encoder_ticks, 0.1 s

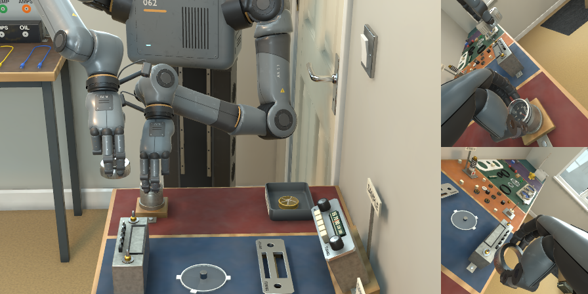R joints 115 41 -119 77 -74 34 -141, 655 4 997, 1 0 -100, 95 31 1, 50, tips 16 13 123, 27 80 125, 6 80 125, -14 43 56. L joints 20 14 -47 115 -10 -101 63, 500 29 876, 1 -1 -100, -98 -22 -1, 38, tips 17 -18 124, 26 -73 125, 6 -72 124, -14 -42 57. Torso joints 632. Camera 1887 454 1631, -89 -17 -42, -19 98 0
3357,2512,692,2921,1201,2437,441,50,16,13,123,27,80,125,6,80,125,-14,43,56,2276,2203,1515,3356,1935,900,2762,38,17,-18,124,26,-73,125,6,-72,124,-14,-42,57,632

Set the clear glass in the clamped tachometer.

3357,2511,692,2919,1202,2438,439,35,20,50,113,26,61,122,6,61,120,-13,43,56,2276,2202,1515,3351,1934,896,2763,39,17,-17,124,26,-74,125,6,-73,124,-13,-42,58,632
